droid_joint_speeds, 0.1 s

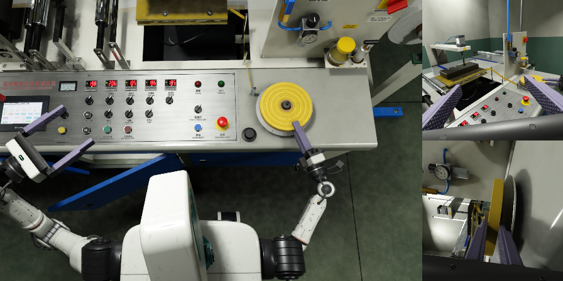R joints -14 10 35 108 -86 51 16, 490 -370 851, 94 34 -4, -4 -1 -100, 20. L joints 12 45 47 120 -70 86 -16, 408 327 1155, 67 -73 -13, -73 -68 9, 128. Torso joints 299. Camera 152 -54 1984, 24 0 -97, -1 -100 -1

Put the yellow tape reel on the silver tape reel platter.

[0.00, 0.01, -0.01, -0.02, -0.02, 0.00, -0.01, 1.00, 0.00, 0.00, 0.00, 0.00, 0.00, 0.00, 0.00, 0.00, 0.000]
